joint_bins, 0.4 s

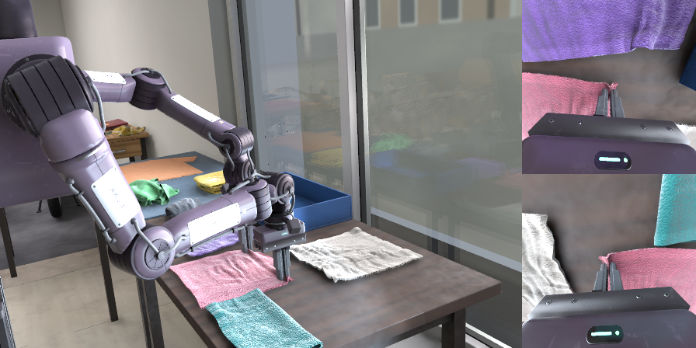R joints 18 -7 -20 77 -2 -95 -68, 518 -55 16, 0 0 -100, -100 0 0, 4. L joints 83 23 -118 75 -59 1 54, 520 143 16, 0 0 -100, 100 -1 0, 4. Torso joints 787. Base. Camera 6 -1051 544, 42 87 -25, 89 -45 -8

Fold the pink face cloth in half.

118 130 124 157 128 109 131 0 141 141 130 159 120 124 142 0 129 128 128 128
